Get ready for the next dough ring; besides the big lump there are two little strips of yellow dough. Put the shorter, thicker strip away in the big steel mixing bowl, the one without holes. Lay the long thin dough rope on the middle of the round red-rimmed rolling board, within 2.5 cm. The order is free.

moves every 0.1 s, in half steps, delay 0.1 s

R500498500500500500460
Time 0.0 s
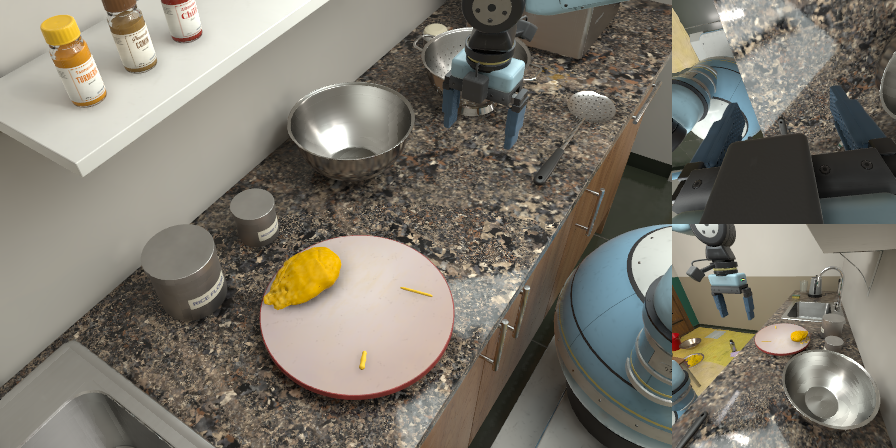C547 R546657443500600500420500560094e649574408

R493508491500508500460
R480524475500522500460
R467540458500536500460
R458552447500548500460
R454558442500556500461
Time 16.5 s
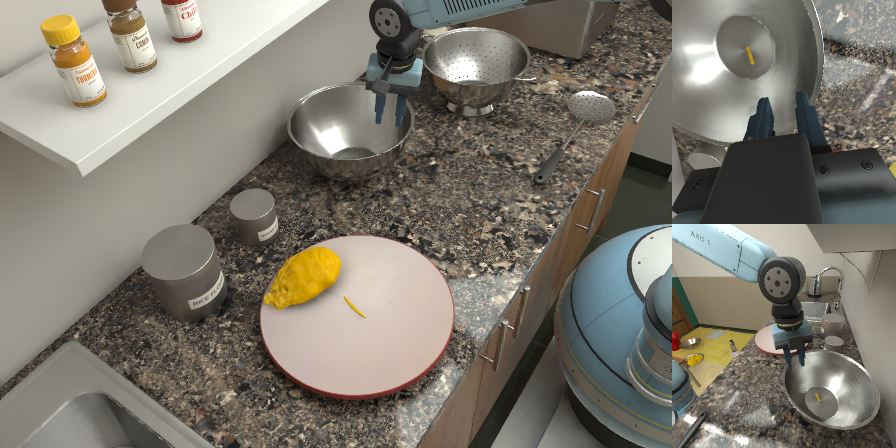C547 R515682488491599507598510481027e602583424

R550468466488500481540
R528482483492500486540
R511492494496500495540
R501498502499500498539
R500498500
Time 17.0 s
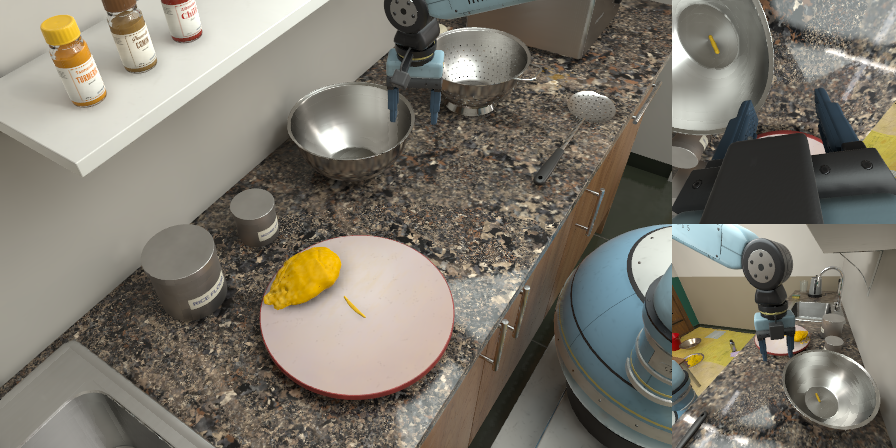C547 R524677481500600500598501481068e610580421

hold
hold
hold
hold
hold
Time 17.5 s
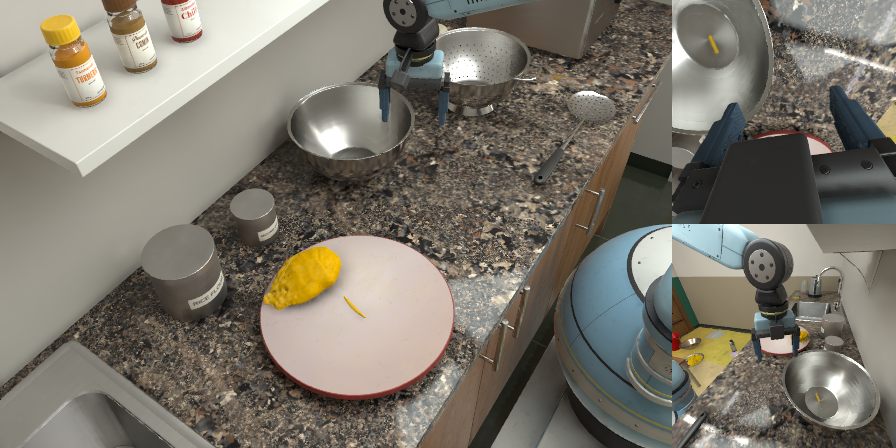C547 R524677481500600500598500481094e609580421

hold
hold
hold
hold
hold
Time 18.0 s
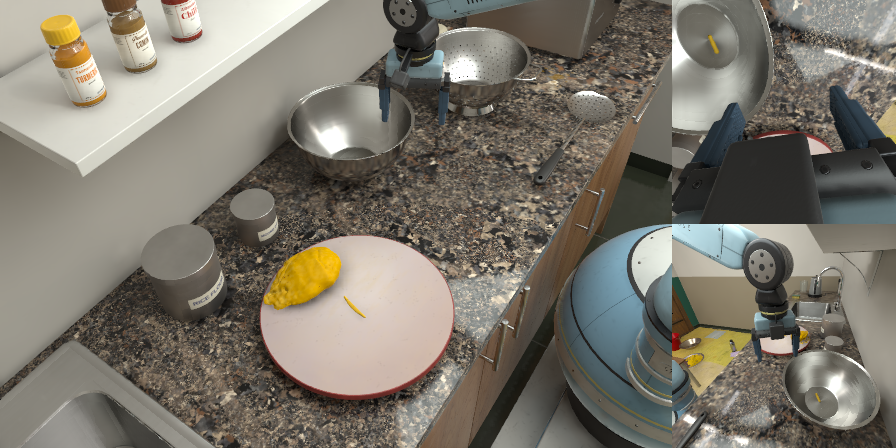C547 R524677481500600500598500481094e609580421

done
